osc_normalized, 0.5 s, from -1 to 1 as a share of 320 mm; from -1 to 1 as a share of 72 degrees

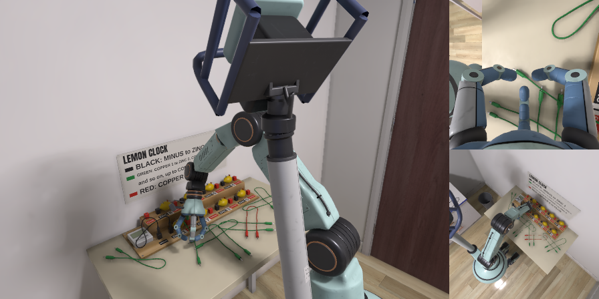R 389 166 72, -36 43 -83, 76 -37 -53, 28, tips 0 -22 132, 19 11 133, -19 11 133. Base. Camera -300 563 697, 72 -60 -34, -65 -76 -4

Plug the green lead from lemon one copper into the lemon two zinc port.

[-0.031, 0.053, -0.023, -0.111, 0.065, 0.013, 0.61, 0.000, 0.000, 0.000, 0.000, 0.000, 0.000, 0.000, 0.000, 0.000, 0.000, 0.000, 0.000]
